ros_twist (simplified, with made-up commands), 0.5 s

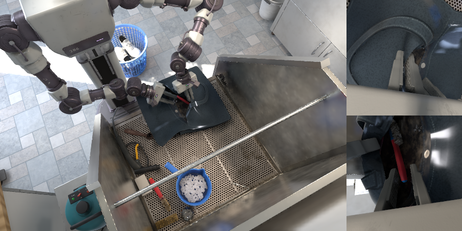R 347 270 48, 46 73 -50, 35 -67 -66, 26. L 398 333 83, 50 6 -86, 11 -99 -1, 7. Camera 811 48 1142, -34 15 -93, 45 89 -2

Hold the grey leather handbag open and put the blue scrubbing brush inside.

right_twist: {linear: {x: -0.003, y: -0.121, z: 0.097}, angular: {x: -0.12, y: 0.00, z: -0.12}}
right_gripper: {position: 0.058}
left_twist: {linear: {x: 0.000, y: -0.001, z: 0.000}, angular: {x: 0.00, y: 0.00, z: 0.00}}
left_gripper: {position: 0.004}
